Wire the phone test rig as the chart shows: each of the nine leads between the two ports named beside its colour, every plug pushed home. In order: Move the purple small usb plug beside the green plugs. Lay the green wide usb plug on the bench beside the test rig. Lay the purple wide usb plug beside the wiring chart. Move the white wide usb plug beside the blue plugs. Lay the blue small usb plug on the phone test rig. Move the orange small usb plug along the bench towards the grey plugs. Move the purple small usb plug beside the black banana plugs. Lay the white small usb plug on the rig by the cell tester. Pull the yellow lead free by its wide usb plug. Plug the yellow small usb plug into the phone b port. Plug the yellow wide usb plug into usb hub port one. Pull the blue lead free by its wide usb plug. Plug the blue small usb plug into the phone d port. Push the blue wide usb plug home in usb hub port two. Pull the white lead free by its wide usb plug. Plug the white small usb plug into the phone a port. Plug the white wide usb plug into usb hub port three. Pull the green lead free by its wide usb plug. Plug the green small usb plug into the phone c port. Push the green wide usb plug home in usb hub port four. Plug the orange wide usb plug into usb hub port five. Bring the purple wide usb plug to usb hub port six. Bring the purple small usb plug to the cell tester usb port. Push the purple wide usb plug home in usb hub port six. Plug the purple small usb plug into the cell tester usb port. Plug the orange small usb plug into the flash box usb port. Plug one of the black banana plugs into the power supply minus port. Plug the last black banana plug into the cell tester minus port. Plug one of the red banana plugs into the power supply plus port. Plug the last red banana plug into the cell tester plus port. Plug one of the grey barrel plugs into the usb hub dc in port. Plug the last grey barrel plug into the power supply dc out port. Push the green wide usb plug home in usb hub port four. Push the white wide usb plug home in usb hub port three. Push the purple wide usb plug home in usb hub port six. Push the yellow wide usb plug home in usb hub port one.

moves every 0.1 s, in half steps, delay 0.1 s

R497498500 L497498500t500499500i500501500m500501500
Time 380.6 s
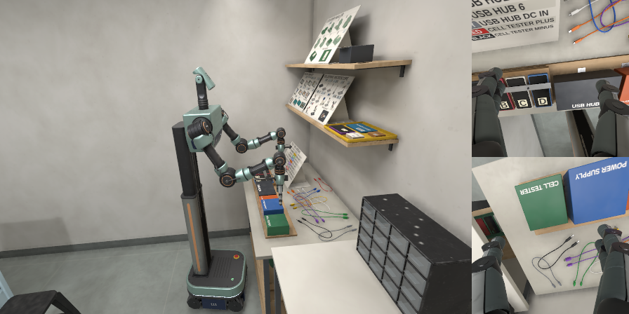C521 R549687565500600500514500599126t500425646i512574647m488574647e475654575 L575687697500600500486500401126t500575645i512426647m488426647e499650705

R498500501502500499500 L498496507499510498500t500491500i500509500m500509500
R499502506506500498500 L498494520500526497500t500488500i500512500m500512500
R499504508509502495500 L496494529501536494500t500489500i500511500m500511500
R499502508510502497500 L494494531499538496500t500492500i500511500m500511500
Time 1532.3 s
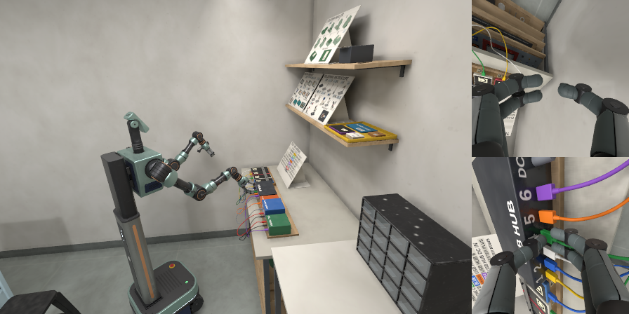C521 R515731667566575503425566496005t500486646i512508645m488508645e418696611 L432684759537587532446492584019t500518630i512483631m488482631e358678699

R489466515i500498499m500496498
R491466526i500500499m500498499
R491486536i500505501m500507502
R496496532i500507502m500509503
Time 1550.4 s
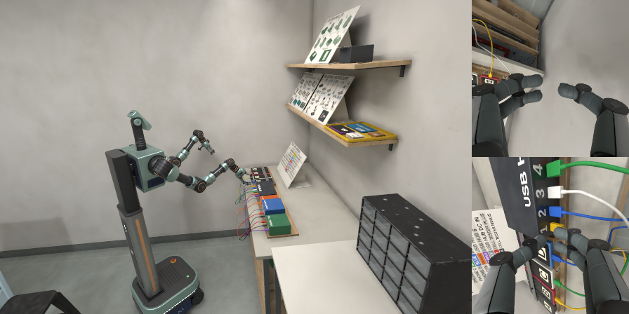C521 R512723689567574503426567496010t500486645i512513646m488513646e417692632 L431684773537587532446492584019t500518630i512483631m488482631e358678713

hold
R496498498
hold
R499506498
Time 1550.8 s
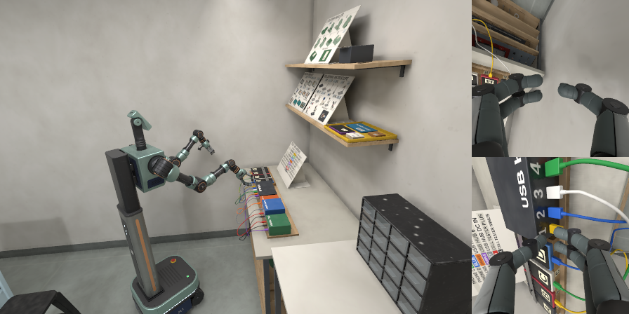C521 R513724689567574503426567497010t500486645i512513646m488513646e417691632 L431684773537587532446492584019t500518630i512483631m488482631e358678713

R500514500
R502518499
R502516499
R500516497
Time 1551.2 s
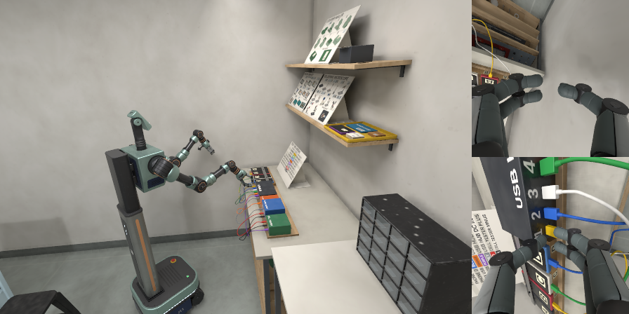C521 R513727690567574503426567496010t500486645i512513646m488513646e417691631 L431684773537587532446492584019t500518630i512483631m488482631e358678713

R500514497
R503508497
R506500498
R506496498
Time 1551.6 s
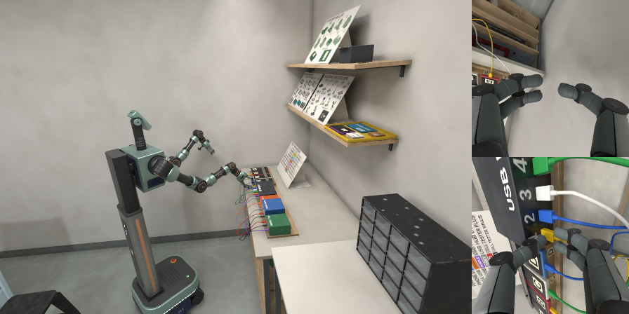C521 R514730689567574503426567497010t500486645i512513646m488513646e418691631 L431684773537587532446492584019t500518630i512483631m488482631e358678713

R506496498
R506496498
R509496498
R509494498
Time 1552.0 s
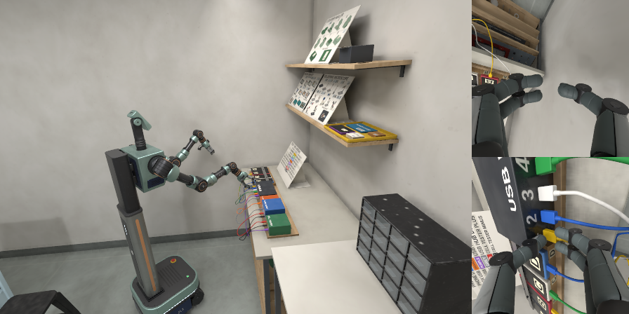C521 R515730689567574503426567496011t500486645i512514647m488514647e419690631 L431684773537587532446492584019t500518630i512483631m488482631e358678713

R510494497i500497500
R512492498m500497499
R512492498i500495499m500495499
R512494498i500493498m500494499
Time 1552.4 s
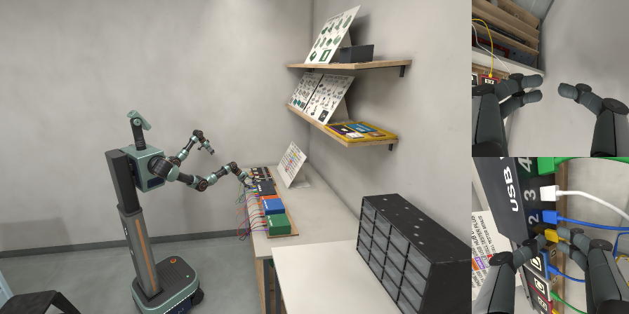C521 R515730689566575503425566496014t500486645i512517648m488517647e420689632 L430684773537587532446492584019t500518630i512483631m488482631e358678713

R513496497m500492498
R514498498i500491497
Ri500490497m500491498
R516494497i500489497m500490498
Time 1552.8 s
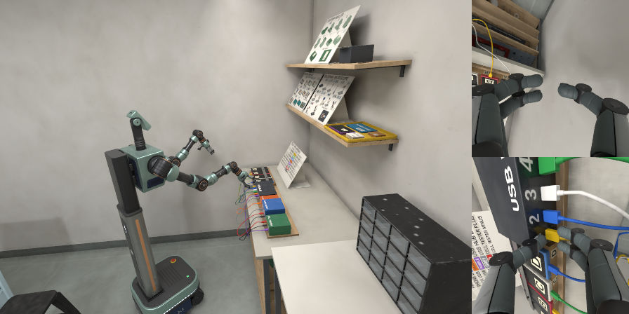C521 R516730689566575503425566496015t500486645i512518648m488518648e421689632 L430684773537587532446492584019t500518630i512483631m488482631e358678713

R516492497i500488496m500489497
Ri500487496m500488497
R516494497i500486496m500487496
Rm500487496
